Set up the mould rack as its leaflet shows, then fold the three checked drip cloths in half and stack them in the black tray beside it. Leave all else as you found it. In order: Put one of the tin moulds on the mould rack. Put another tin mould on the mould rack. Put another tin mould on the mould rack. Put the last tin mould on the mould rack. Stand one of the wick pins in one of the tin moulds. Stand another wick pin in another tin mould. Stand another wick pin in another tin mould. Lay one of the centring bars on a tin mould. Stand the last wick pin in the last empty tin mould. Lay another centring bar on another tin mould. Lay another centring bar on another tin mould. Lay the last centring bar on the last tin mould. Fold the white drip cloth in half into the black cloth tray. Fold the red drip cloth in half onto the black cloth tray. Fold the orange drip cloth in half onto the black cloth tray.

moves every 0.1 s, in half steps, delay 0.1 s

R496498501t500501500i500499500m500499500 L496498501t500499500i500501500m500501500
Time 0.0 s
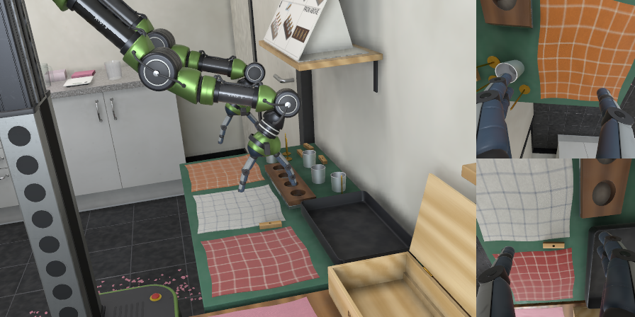C521 R506643567500600500599500517126t500425646i512574647m488574647e442557574 L487643670500600500401500483126t500575645i512426647m488426647e424556680

R497496503500496497500t500509500i500491500m500491500 L496496501500504497500t500491500i500509500m500509500
R497496503501490494500t500512500i500488500m500488500 L496496501502510496500t500488500i500512500m500512500
R495494504500482490500t500511500i500489500m500489500 L496494501504518492500t500489500i500511500m500511500
R493492504500474487500t500510499i500490499m500490499 L496494501504526489500t500489500i500511500m500511500
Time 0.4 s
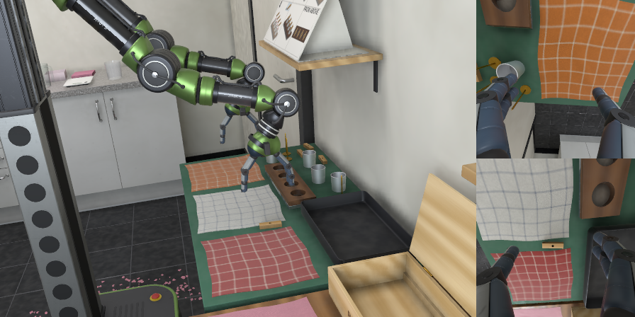C521 R506643567502600500598498521109t500436646i512562647m488562647e440559574 L487643670502600501401502487110t500564646i512437647m488437647e422558680

R494490505499466486500t500511500i500489500m500489500 L497494500506534485500t500489500i500511500m500511500
R494488505499460483500t500511500i500489500m500489500 L497494500506540482500t500489500i500511500m500511500
R494488505498458481500t500512500i500488500m500488500 L497492500506542482500t500489500i500511500m500511500
R494488505498456481500t500511500i500489500m500489500 L496490501507544484500t500489500i500511500m500511500
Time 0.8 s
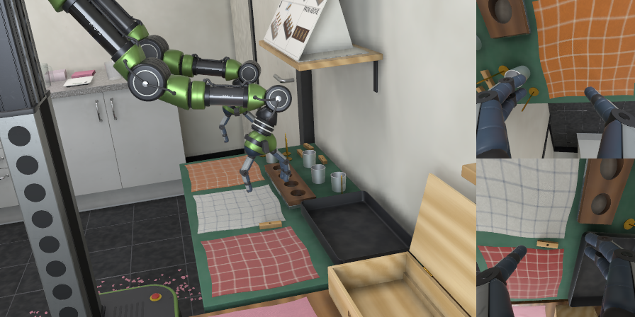C521 R506641568511599501591490541084t500449646i512550647m488550647e431565576 L487642670511599502401510507085t500552646i512449647m488449647e415562678

R495490507496456485500t500501500i500499500m500499500 L497488500510544487500t500500499i500501500m500501500
R495490509493454488500t500509500i500493500m500493500 L496488498511546491500t500492500i500507500m500507500
R496492511492454491500t500504500i500496500m500496500 L496488498511546494500t500497500i500504500m500504500
R497492513491454492500t500509499i500493499m500493499 L499490498512546496500t500495500
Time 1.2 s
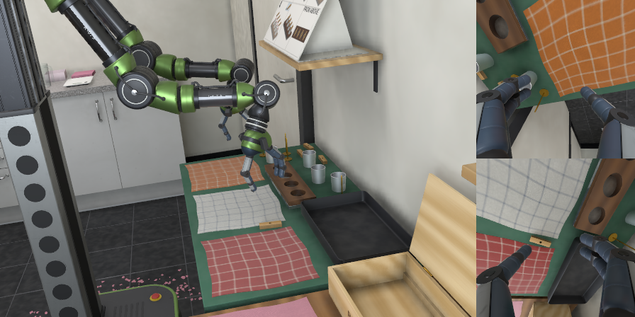C521 R505640569518598502577485562068t500457646i512543647m488543647e423569578 L487640670517598504407515533071t500544646i512457647m488457647e410566677

R499492514489454493500t500519496i500484498m500484498 L499492498512546498500t500493499i500505499m500505499
R499490514489454493500t500499500i500499500m500499500 L499492498512546498500t500483498i500512499m500512499
R497490513488454495500i500503500m500503500 L500490497512546498500t500494500i500505500m500505500
R497490513488454495500 L500490500513546497500t500504500i500498500m500498500
